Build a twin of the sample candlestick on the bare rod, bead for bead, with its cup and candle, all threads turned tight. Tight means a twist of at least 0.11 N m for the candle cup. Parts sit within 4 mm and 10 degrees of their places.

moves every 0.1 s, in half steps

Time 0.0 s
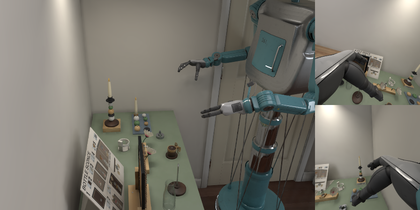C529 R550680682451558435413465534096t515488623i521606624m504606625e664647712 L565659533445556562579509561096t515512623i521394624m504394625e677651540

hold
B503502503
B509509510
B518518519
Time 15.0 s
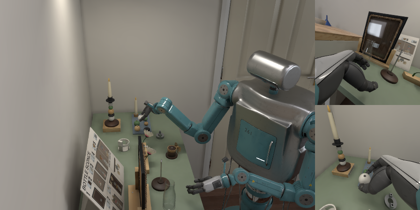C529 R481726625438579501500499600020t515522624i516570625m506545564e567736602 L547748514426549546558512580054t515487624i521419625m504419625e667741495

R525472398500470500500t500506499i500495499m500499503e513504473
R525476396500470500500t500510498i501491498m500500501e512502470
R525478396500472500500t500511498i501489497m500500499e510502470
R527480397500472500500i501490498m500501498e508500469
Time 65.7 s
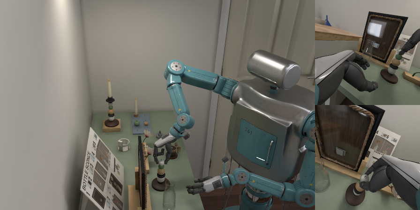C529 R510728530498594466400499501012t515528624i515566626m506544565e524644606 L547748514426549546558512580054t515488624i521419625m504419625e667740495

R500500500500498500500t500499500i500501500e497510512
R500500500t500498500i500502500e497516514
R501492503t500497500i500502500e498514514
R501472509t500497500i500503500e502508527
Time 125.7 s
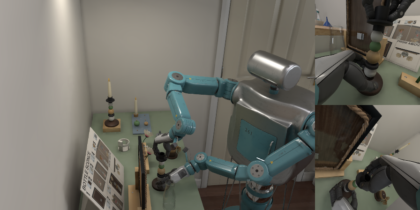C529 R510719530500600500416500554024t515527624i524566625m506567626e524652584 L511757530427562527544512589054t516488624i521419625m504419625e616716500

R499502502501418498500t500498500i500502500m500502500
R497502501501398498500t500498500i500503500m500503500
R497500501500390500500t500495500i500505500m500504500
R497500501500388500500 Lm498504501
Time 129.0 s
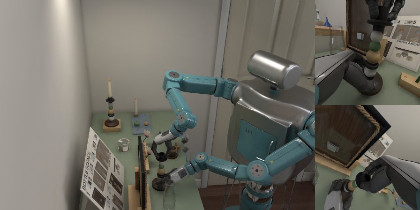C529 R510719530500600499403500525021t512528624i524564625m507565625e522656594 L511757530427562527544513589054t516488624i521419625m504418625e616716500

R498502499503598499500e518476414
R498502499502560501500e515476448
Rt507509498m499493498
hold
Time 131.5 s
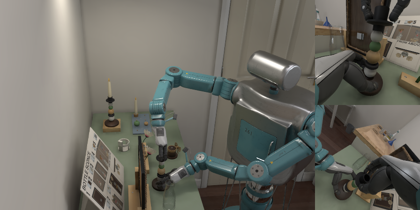C529 R510719530500600499508500400036t515521624i524573626m506572625e524659622 L511758530427562527544512589054t516488624i521419625m504419625e615717500

Rt500501500i500497499m500499500 Lm498505500
Rt500504500i500494499m500496500
R496502500500504500500i500495500
R496502500500510500500t500504500i500496500m500496500
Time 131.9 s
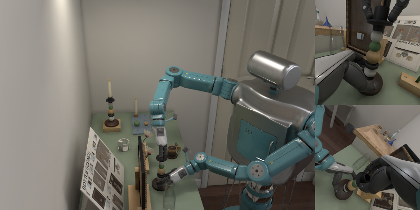C529 R510719530500600499507499400029t515524624i524568625m506569625e524659622 L511758530427562527544512589054t516488624i521419625m504419625e615717500

R498500499500516500500t500504500i500496500m500496500
R498502499503536499500i500496500m500496500 Lt492498500
R496502498503560499500t500504500i500501500m500496500
R498502499500574500500t501502500i500499500m500499500e502500505 Lm497505500
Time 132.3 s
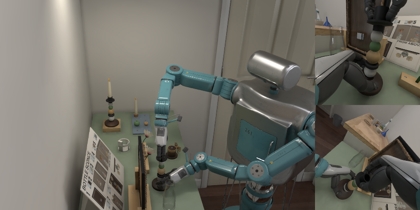C529 R510719530500600501481501402024t514527624i524566625m506566625e525657623 L511757530427562527544512589054t516488624i521419625m504418625e616717500

R498502499498578499500t502506498i499498499m500498499e498520499
R496500498498584499500t502509497i499495499m500496498
R496500498500588500500
R497500497499592502500t502509498i499495499m500495498
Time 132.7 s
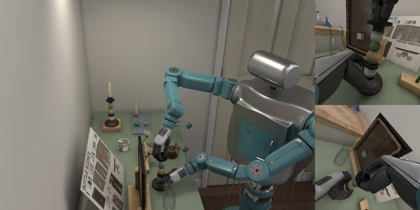C529 R510719530501600500428501431022t514528624i524565625m507566625e524659620 L511757530427562527544512589054t516488625i521419625m504419625e616716500

R499502497499594502500 Lm498505500
R498502499500572500500t504509499 Lt493498499
R498502499500536500500
R498502499
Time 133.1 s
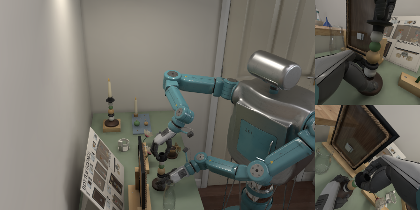C529 R510719530500600500404499474021t511529624i524565625m507565625e522660609 L511757530427562527544513589054t516488624i521419625m504419625e616716500

Rt507509498i499495499
Lt493498500
R499502497501502498500t508516495i499491497m499492497 Lm499505500
R497502497501506498500t509525490i498486495m499487495
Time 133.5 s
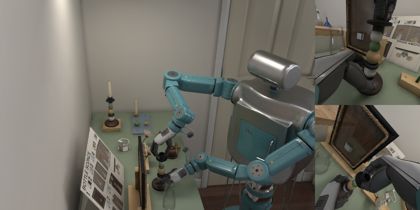C529 R510719530500600500403500475020t512530624i524565625m506565624e522660608 L511757530427562527544513589054t516488625i521419625m504418625e616716500

R497502497500518500500t509527490i498485495m499487495
R499502497500532500500t510528489i497485495m499487495
R499502497501556498500i497485495e498494447
R497502497501582498500t512527490
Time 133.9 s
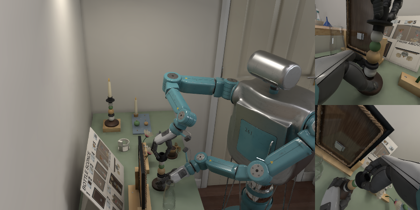C529 R510719530500600500400500506018t510530623i525564625m506563624e521659602 L511757530427562527544512589054t516487625i521419625m504418626e616716500

R498502495500598500500e507486410
R497502497500604500500e516460407
R497502497500582500500t514525491i497487496m500489496e518462423
R497502497500542500500t515524492m500490496 Lt493499499
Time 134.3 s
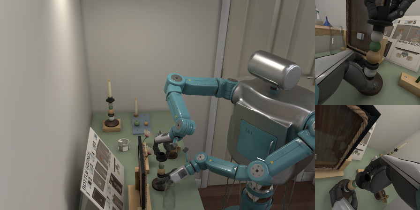C529 R510719530499600500423500563019t511530623i525563625m506565625e524654584 L511757530427562528544512589054t516488625i521419625m504419626e616716500

R496502498501514498500t516523492i497488496
R497502501t513522492
Rt512522493i497489497
R497502501500502500500t506511497i498494498m500494498e502494496 Lm498505499
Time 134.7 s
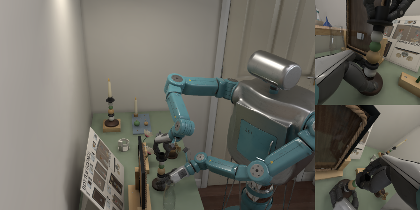C529 R510719530500600500424500565019t513529624i525563625m506565625e524654583 L511757530427562527544512589054t516488624i521419625m505419625e616716500

Rt499500500i500499500m500499500e503486499
Rt499499500i500501500m500501500 Lm497505499
Rt500499500i500502500m500502500
Rt501499500i500503500m500502500
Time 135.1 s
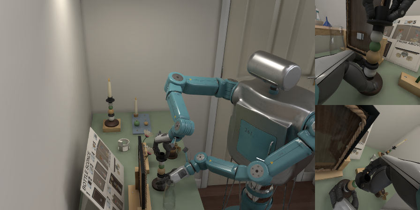C529 R510719530500600500424500565024t511527624i525565625m506567625e524652583 L511757530427562528544512589054t516488624i521419625m504418625e616717500

Rt501498500i500503500m500503500
Rt503491500i500509500m500508500 Lm498505500
Rt503491500i499508500 Lt494498500
Rt503494500i499506500
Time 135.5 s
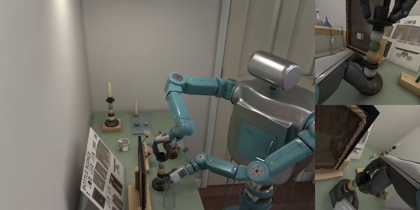C529 R510719530500600500425500566040t514519624i525574625m506574625e524652583 L511757530427562527544512589054t516488624i521419625m504418625e616717500

hold
hold
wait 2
R496500498e503488497 Lm498506500
R497482503e505474504
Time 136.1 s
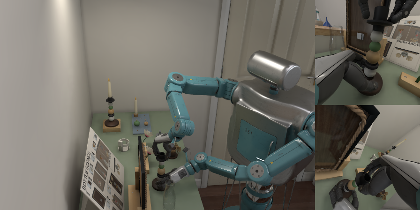C529 R510719530500600500425500566041t515518624i524575625m506575625e525651582 L511757530427562528544512589054t516488624i521419625m504418625e616717500

R497450507e505462513
R492436529e508446533
R488438560e503450566
R484454586e498472590
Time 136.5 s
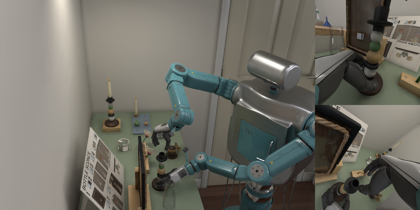C529 R509708534500600500424500566041t515518624i524575625m506575625e526641590 L511757530427562527544513589054t516488624i521419625m504419626e616717500

R481478600e497492602
R481500605e500506606 Lm498505499
R480512606e505518608
R480516606e512524607
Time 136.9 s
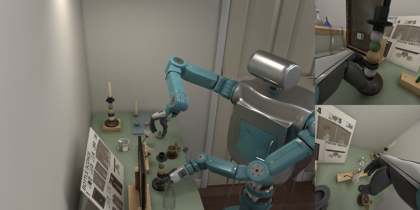C529 R506704559500600499424500565042t515518624i524575625m506575625e526642614 L511757530427562527544512589054t516488624i521419625m504419625e616716500

R480518606
R480520606
R480522606
R479522604
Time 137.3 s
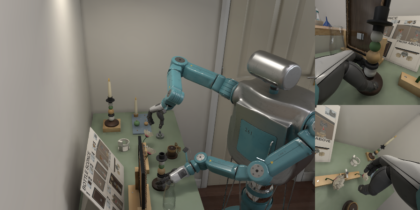C529 R502708582500600499424500565042t515518624i524575625m506575625e532651637 L511757530427562528544512589054t516488624i521419625m504418625e616716500

R479522604500502500500
R480524606496508505500
R482524607492518510500
R482524607488524514500
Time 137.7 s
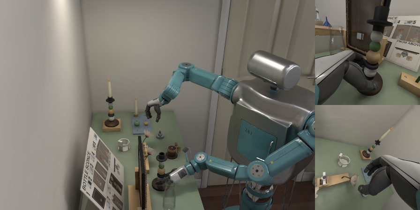C529 R498713605496600496429500570042t515518624i524575625m506575625e545667657 L511757530427562528544512589054t516488624i521419625m504418625e616716500

R482524607487528516500e585562561
R482524607486530518500
R480522606488530519500
R480524606487530521500 Lm498506500
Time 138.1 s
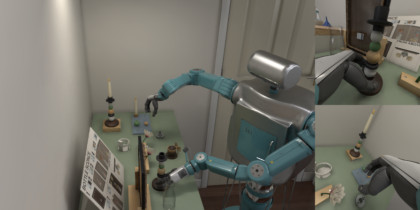C529 R494717625484598488443501582042t515518624i524575625m506575625e564679668 L511757530427562528544512589054t516488624i521419625m504418625e616716500

R480524606489530521500
R479524604491530522500e562538512
R478526601492530520500
R478528601494530521500
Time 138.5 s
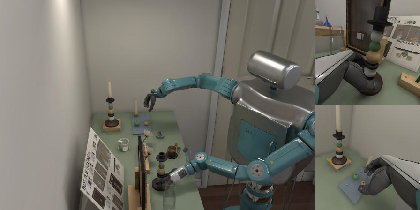C529 R489722651464592486465501594042t515518624i524575625m506575625e578687671 L511757530427562527544513589054t516488624i521419625m504419625e616716500

R477526603495530524500
R476528600495530524500e526530495
R472530599496530524500
R468534595499528523500
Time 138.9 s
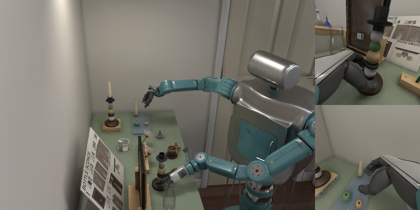C529 R484728674446584492487501599042t515518624i524575625m506575625e583692671 L511757530427562527544513589054t516488624i521419625m504419625e616716500

R464538589500526522500
R462538571499520517500
R465534544501512509500
R475524520
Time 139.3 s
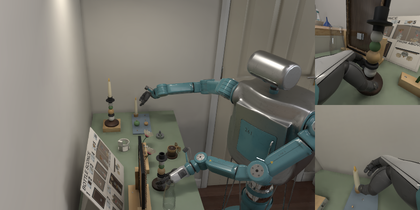C529 R476735689436577500501500600042t515518624i524575625m506575625e579694669 L511757530427562527544513589054t516488624i521419625m504419625e616716500

R487510505
hold
hold
hold
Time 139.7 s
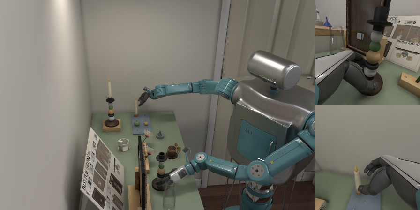C529 R475736690436577501502500600042t515518624i524575625m506575625e578694668 L511757530427562527544513589054t516488624i521419625m504419625e616716500

R484516498
R472528499
R472530499
R477526499
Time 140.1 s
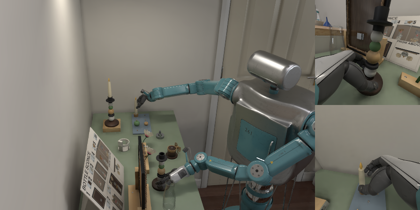C529 R470741690436577501502500600042t515518624i524575625m506575625e573694667 L511757530427562527544513589054t516488624i521419625m504419625e616716500

R481522499 Lm498505499
R483518499
R489512500
hold
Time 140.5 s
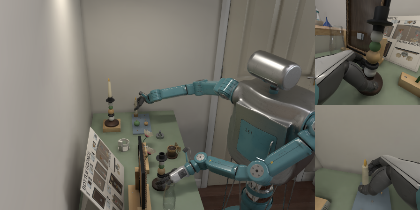C529 R468744690436577501502500600042t515518624i524575625m506575625e569695665 L511757530427562528544512589054t516488624i521419625m504418625e616716500

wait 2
Rt500506500i499494500m500494500
Rt500511500i499489500m500489500
Rt500512500i500488500m500488500
Rt500510500i500495500m500495500
